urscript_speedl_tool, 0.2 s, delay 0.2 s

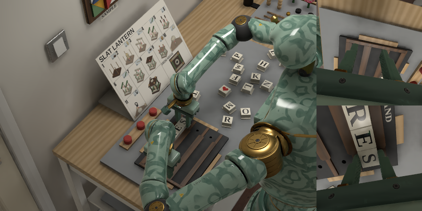R 20 1408 1107, -1 100 -1, -82 0 58, 33. L -54 1336 846, 0 100 1, -81 0 59, 44. Base. Camera 1457, -4 76 64, 100 5 0

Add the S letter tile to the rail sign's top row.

speedl(in_tool([0.023, 0.000, 0.001, -0.01, -0.01, 0.00]), a=5) # right
rq_move(153) # right
speedl(in_tool([0.000, 0.000, 0.000, 0.00, 0.00, 0.00]), a=5) # left
rq_move(154) # left
set_base([0.000, 0.000, 0.00])
